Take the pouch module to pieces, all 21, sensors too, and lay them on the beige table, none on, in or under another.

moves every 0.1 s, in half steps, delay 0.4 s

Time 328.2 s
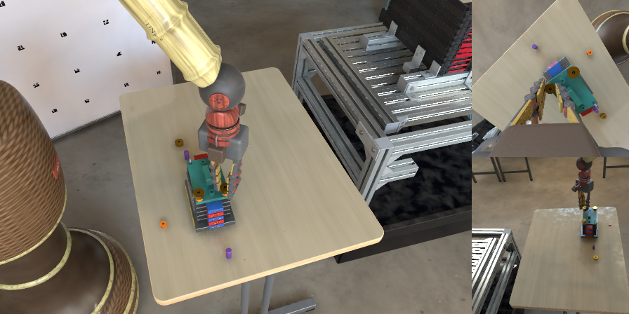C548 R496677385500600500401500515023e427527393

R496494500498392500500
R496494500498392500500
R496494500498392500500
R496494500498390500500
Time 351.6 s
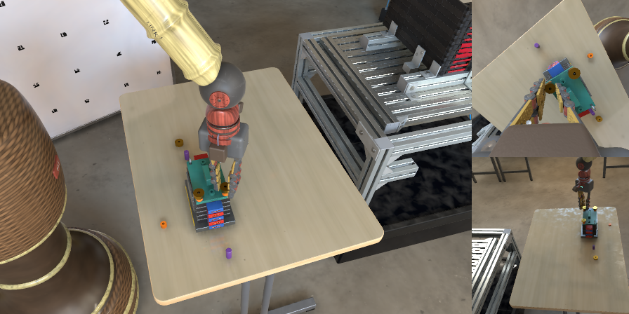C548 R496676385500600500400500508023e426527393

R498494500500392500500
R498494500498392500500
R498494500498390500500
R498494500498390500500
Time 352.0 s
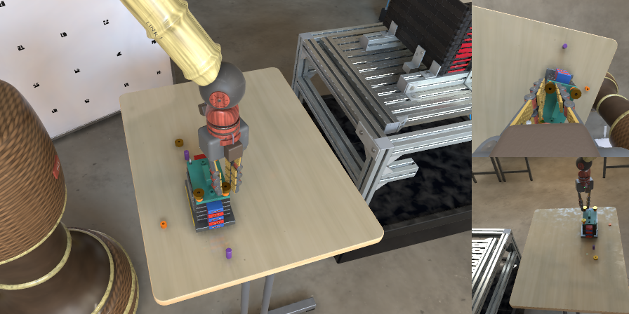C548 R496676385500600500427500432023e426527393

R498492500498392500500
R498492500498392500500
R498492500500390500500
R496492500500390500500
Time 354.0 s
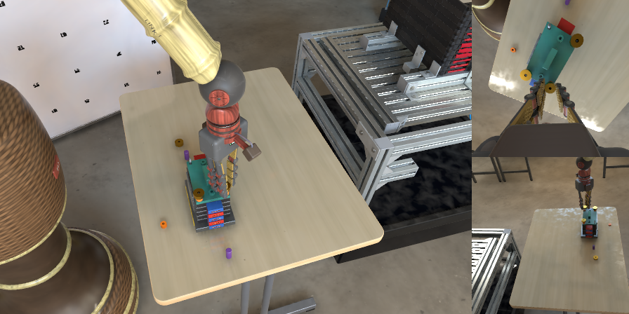C548 R496673385500600500571500570023e425525393

R558526423500560500500
R547552437500564498500
R526578465498564498500
R509596487498564498500
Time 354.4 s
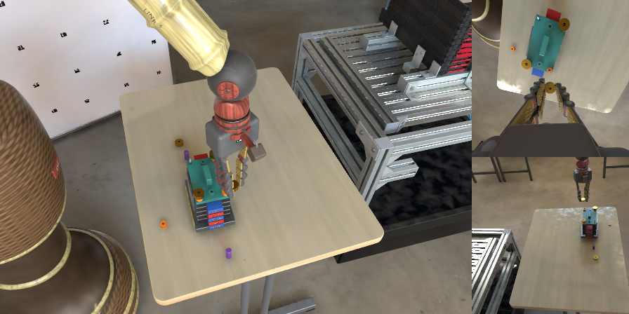C548 R504666375500600500588500548023e428527387

R500604500498562498500
R498598502498558496500
R498582502500548496500
R496566504500538498500
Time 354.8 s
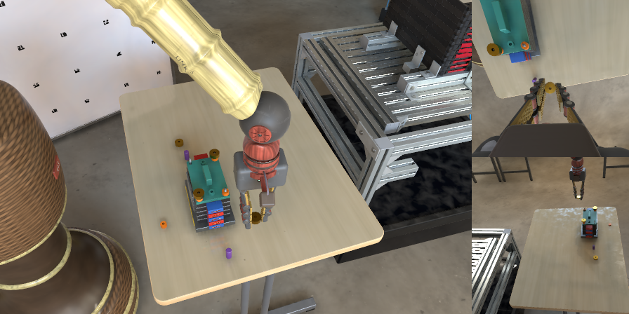C548 R513680363499600501600501502023e437542381

R496544504500524498500
R496526502
R498508502
R496500502
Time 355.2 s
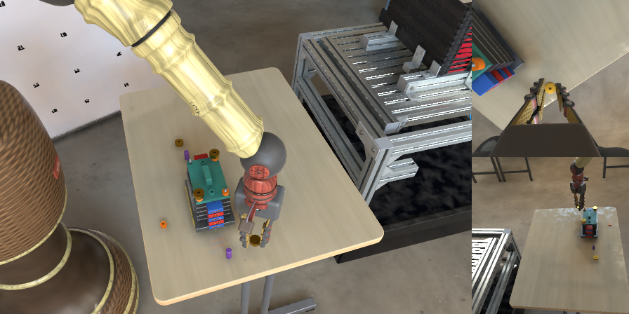C548 R513700363500600500593500462023e443555380

hold
hold
R498498502500500500513
hold
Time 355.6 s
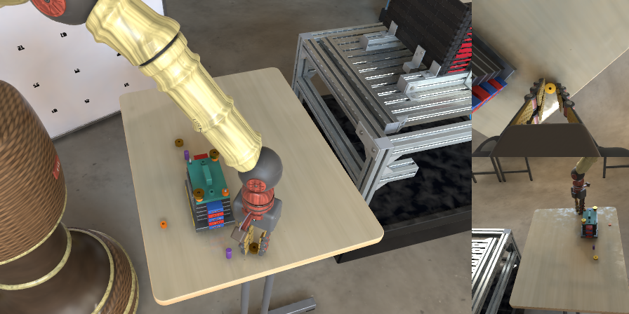C548 R513706363501600500590500456023e444557379

hold
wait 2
R498494500
hold
hold
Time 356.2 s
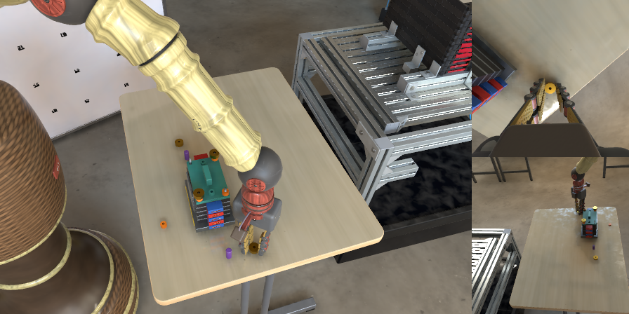C548 R513706363500600500590500456028e444558380

R498484500
R498464502
R498438502500508500500
R496416502500520500500
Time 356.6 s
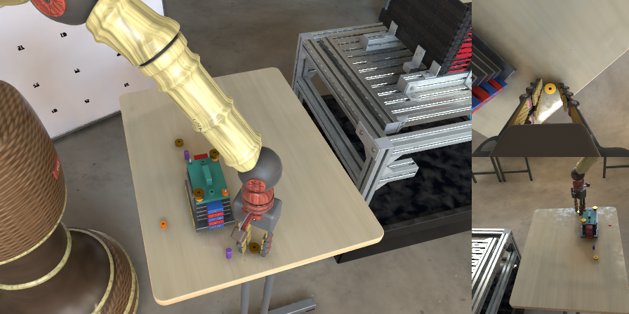C548 R513706363501600500590500456036e444557379

R498400500500536500500
R498394500500548502500
R493400507500556502500
R482412520502562502500
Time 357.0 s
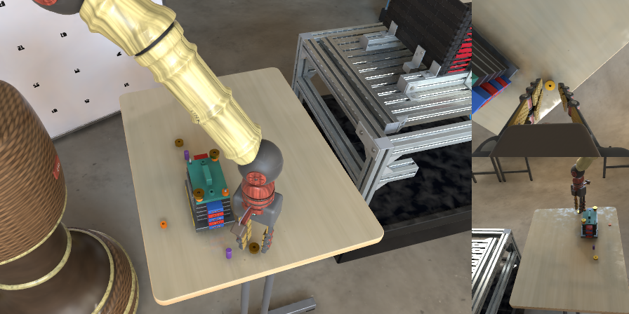C548 R513697363501600500588499452036e440549380

R468434542502566502500
R451462564500568502500
R443486572500566502500
R445498568500562500500
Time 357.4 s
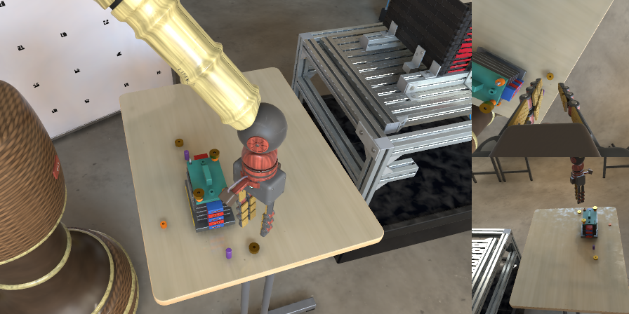C548 R512676364501600500564499424036e433534383

R456502555502556500500
R465502544502550502500
R477500529502536502500
R489498511
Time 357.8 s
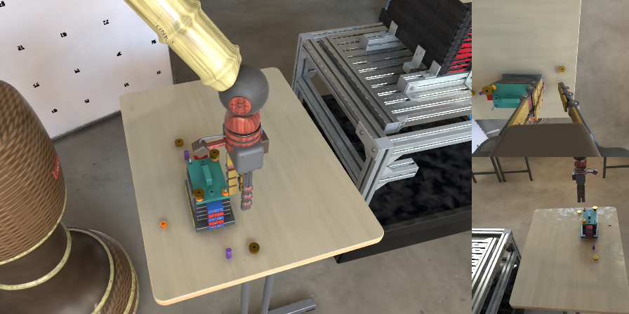C548 R502669377501600499520499402036e426525390

R494498501500504500500
hold
R498496500
hold
